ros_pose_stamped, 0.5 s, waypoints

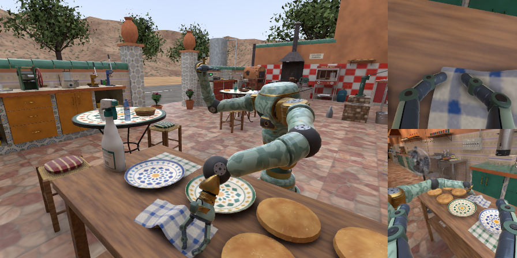R 367 -92 1172, -8 99 -7, 100 8 2, 83, tips 0 -50 96, 0 49 97. L 488 556 810, 39 49 -78, 79 -61 1, 13, tips 0 14 96, 0 -10 96. Camera 509 889 1167, -8 -96 -28, -100 8 0
right_pose: {position: {x: 0.3668, y: -0.0923, z: 1.1718}, orientation: {x: -0.492, y: -0.542, z: -0.466, w: 0.497}}
right_gripper: {position: 0.0832}
right_thumb: {thumb_x: 0.0000, thumb_y: -0.0495, thumb_z: 0.0964}
right_index: {index_x: 0.0000, index_y: 0.0490, index_z: 0.0969}
left_pose: {position: {x: 0.4882, y: 0.5564, z: 0.8097}, orientation: {x: -0.846, y: -0.415, z: -0.301, w: 0.142}}
left_gripper: {position: 0.0129}
left_thumb: {thumb_x: 0.0000, thumb_y: 0.0136, thumb_z: 0.0964}
left_index: {index_x: 0.0000, index_y: -0.0103, index_z: 0.0964}

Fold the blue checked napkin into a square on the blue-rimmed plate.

right_pose: {position: {x: 0.3671, y: -0.0913, z: 1.1719}, orientation: {x: -0.493, y: -0.542, z: -0.466, w: 0.497}}
left_pose: {position: {x: 0.4794, y: 0.5667, z: 0.8115}, orientation: {x: -0.847, y: -0.416, z: -0.298, w: 0.144}}
left_gripper: {position: 0.0218}
left_thumb: {thumb_x: 0.0000, thumb_y: 0.0157, thumb_z: 0.0965}
left_index: {index_x: 0.0000, index_y: -0.0216, index_z: 0.0975}
